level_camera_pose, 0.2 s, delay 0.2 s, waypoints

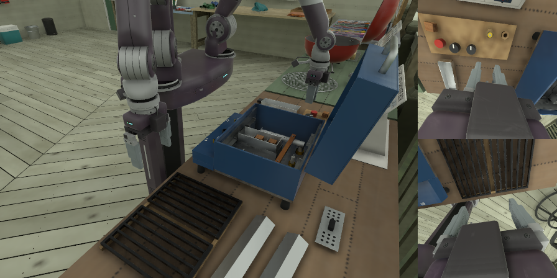R -142 377 499, 1 100 1, -53 1 -85, 94. L 413 429 923, 0 100 -2, -60 -2 -80, 29. Base. Camera 594, 0 56 83, 100 0 0
R464594375501600501447501415094 L603607481500600498440498420029 B500500500

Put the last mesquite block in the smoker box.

R464594375500600500447500415094 L630618503500600499440500420029
